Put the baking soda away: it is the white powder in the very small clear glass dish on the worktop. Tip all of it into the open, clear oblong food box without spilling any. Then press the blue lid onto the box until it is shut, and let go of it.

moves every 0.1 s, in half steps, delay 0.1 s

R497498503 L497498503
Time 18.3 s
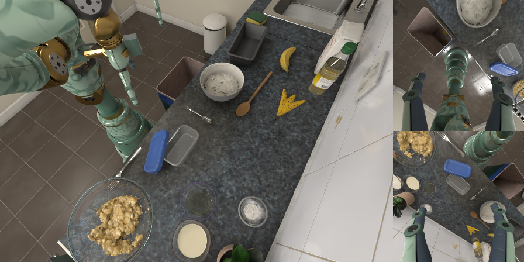C563 R460578319500600500481500598083t500451596i500549597e402545295 L463592399500600500519500402083t500550596i500451597e429559452

R497504503 L497504503e504512499
R497518503e497502514 L497518503e510536499
R497534503e492510521 L497534503e514560501
R497544503e494522520 L497548503e514570501
R496552501e497530514 L497554503e514574501
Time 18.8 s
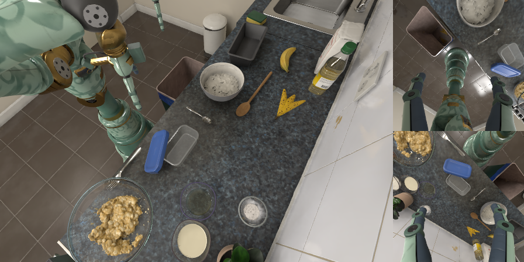C563 R460583319500600500481500598083t500450596i500549597e401547297 L463597399500600500519500402083t500550596i500451597e431566452

R496550501e498530513 L497550500e513568499
R496544501e498530513 L497542500e510560499
R496538501e499530514 L496538501e510556499
R496528501e499528517 L494530503e509552498
Re499514517 Le507534496
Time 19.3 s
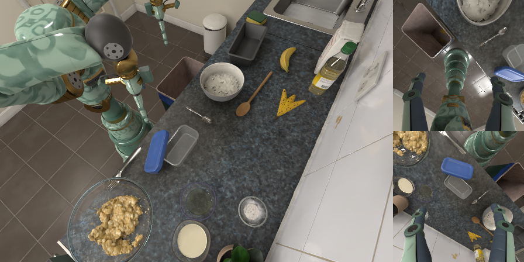C563 R460596319500600500481500598083t500450596i500549597e399555300 L463610399500600500519500402083t500550596i500451597e434583452

hold
hold
hold
hold
R509502495t500503500i500495500e516508494
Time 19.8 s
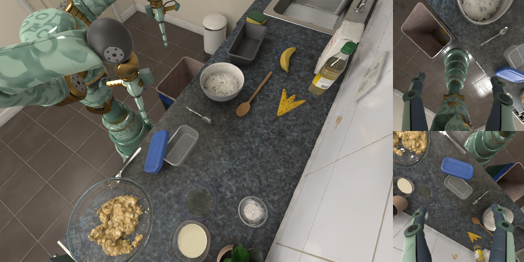C563 R460596319500600500481500598083t500450596i500549597e398557302 L463611399500600500519500402083t500550596i500451597e435587452

R517502489t500512500i500488500e526516487
R513502491t500512500i500489500e520514489
Rt500510499i500490499
Rt500507500i500490500
Rt500505500i500489500
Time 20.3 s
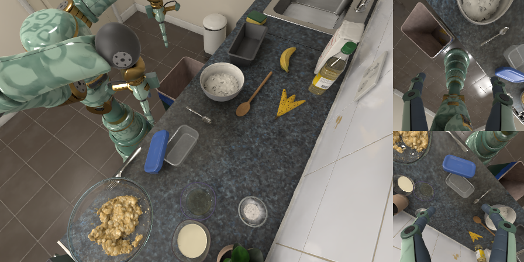C563 R462597317500600500481500598060t500464596i500535597e401559300 L463611399500600500519500402083t500550596i500451597e435588452

Rt500505500i500488500
Rt500505500i500488500
R497498503t500507500i500493500
R496496504t500508500i500495500
Rt500508500i500496500
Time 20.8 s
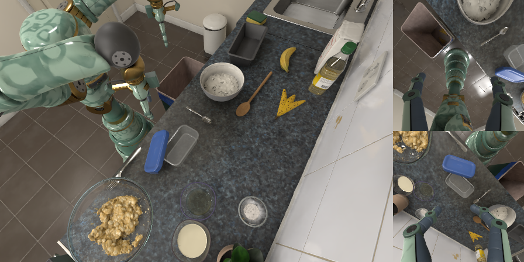C563 R462597317500600500481500598037t500473597i500521597e401559300 L463611399500600500519500402083t500550596i500451597e435588452

Rt500502500i500495499
R496500501t500512497i500480493
Rt500505499i500494498
R499498501501500499500t500503500i500504501
R503500500506498495500t500498501
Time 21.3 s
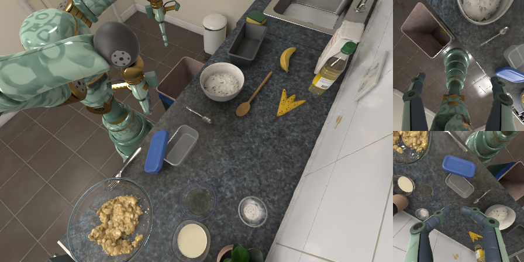C563 R462597317500600500481500598013t500484595i500508594e401559300 L463611399500600500519500402083t500550596i500451597e435588452

R510504499516492488500e498510489
R519506494528488480500e494518481
R532506490537484469500e491528473
R544504486544482456500e490538466
R555500480546482444500e489548459
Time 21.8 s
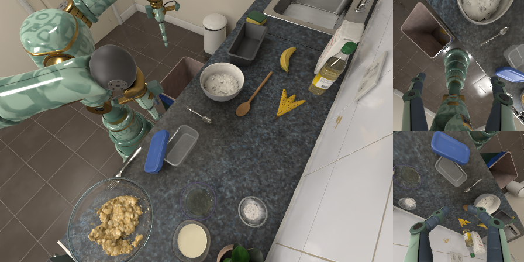C563 R469598316517596524470482594023t500482596i500517597e399563296 L463611399500600500519500402083t500550596i500451597e435588452

R565498467545486431500e490558454
R574498453541494421500e495568456
R580500439535504414500e500576459
R585506424523518413500e510582464
R586520410512534418500e518586470
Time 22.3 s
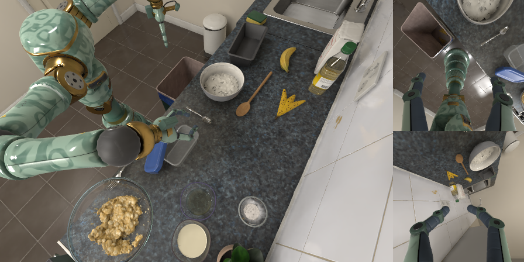C563 R489598304567550555449479583023t500482596i500517597e397579285 L463611399500600500519500402083t500550596i500451597e435588452

R582542403500548429500e525590477
R576564405489560447500e537594485
R568588415479564468500e545584496
R561606433469564487500e554574505
R547620451464560508500e555570512
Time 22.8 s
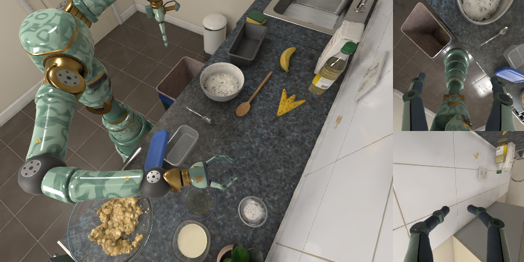C563 R511614279599511511488504599023t500482596i500517597e404602279 L463611399500600500519500402083t500550596i500451597e435588452

R535618473461552523500e557562518
R526614493460544537500e557546523
R517598509460534542500e558536528
R509584519461524544500e554530529
R501570521466518543500e547520527
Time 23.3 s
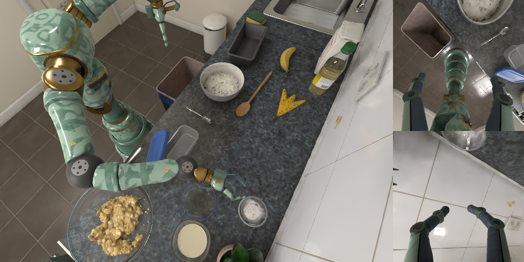C563 R520644275588531466520541589023t500482596i500517597e419616284 L463611399500600500519500402083t500550596i500451597e434588452

R498550521472512537500
R497532517479506530500
R495520513486504521500
R495508507491502511500
hold
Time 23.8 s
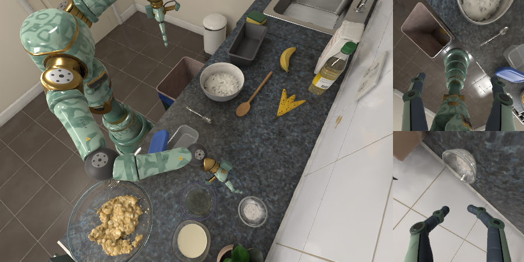C563 R520655278574545451512563577023t500482596i500517597e427619289 L463611399500600500519500402083t500550596i500451597e434588452

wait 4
R496496501
hold
hold
hold
R518508505
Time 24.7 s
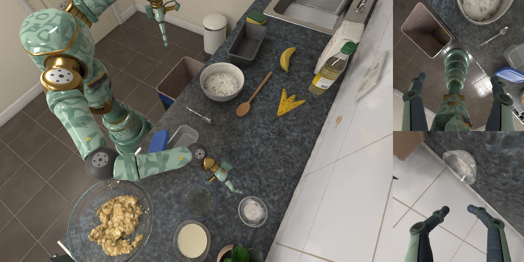C563 R520655278574545451512564576023t500482596i500517597e427619290 L463611399500600500519500402083t500550596i500451597e435588452

R539520504
R550536501
R545546496
R524550491
R505546487
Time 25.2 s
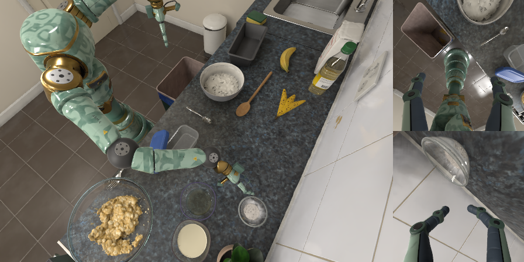C563 R531664278574545451512564576023t500482596i500517597e436625299 L463611399500600500519500402083t500550596i500451597e435588452

R494538484
R489528485
R488522487
R488518490
R490512493
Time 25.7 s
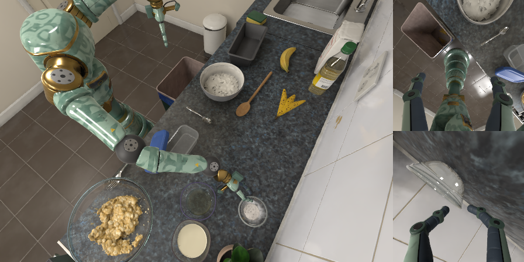C563 R530673273574545451512564576023t500482596i500517597e439630303 L463611399500600500519500402083t500550596i500451597e435587452

R492508494
R493504498
hold
hold
Rt500504500i500495500
hold
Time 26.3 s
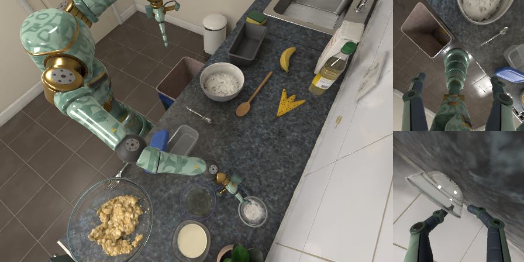C563 R529676272574545451512564576023t500483596i500517597e439631304 L463611399500600500519500402083t500550596i500451597e435588452

Rt500504500
Rt500504500i500495500
Rt500504500i500495500
Rt500504500i500495500
Rt500504500i500495500
Rt500504500i500495500
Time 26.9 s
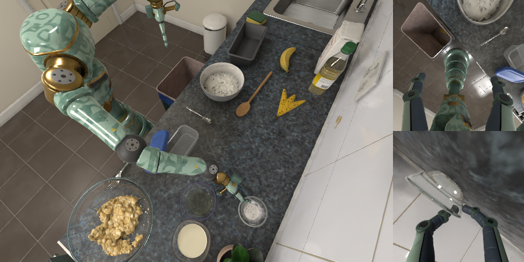C563 R529676272574545451512564576007t500490596i500508597e439631304 L463611399500600500519500402083t500550596i500451597e435588452

Rt500504500i500495500
Rt500502500i500499499
Rt500511494i500483490
Rt500520487i500471477
Rt500525480i500466467
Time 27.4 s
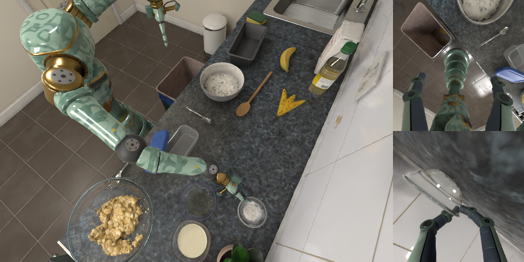C563 R529676272574545451512564576000t500494596i500505596e439631304 L463611399500600500519500402083t500550596i500451597e435588452

Ri500468468
Rt500523482
Ri500468468
Rt500522483
hold
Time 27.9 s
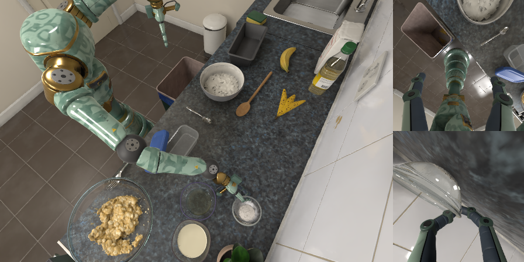C563 R529676272574545451512564576000t500496594i500504596e439631304 L463611399500600500519500402083t500550596i500451597e434588452

hold
hold
R494496503
hold
hold
